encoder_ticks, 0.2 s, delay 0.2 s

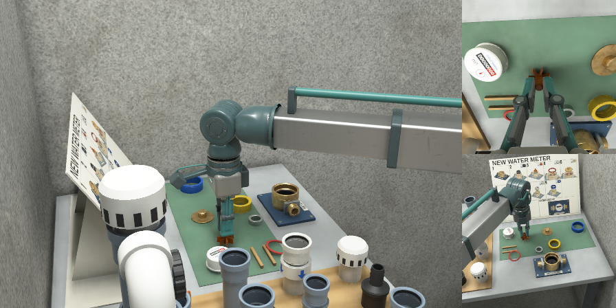R joints 35 89 162 177 0 -89 -35, 704 -458 41, 0 0 -100, 1 -100 0, 11. Torso joints 592. Camera 924 369 594, -25 -87 -42, -96 28 -1
2447,3063,162,177,2050,1033,1645,11,592

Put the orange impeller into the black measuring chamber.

2458,3109,160,174,2050,986,1634,9,592
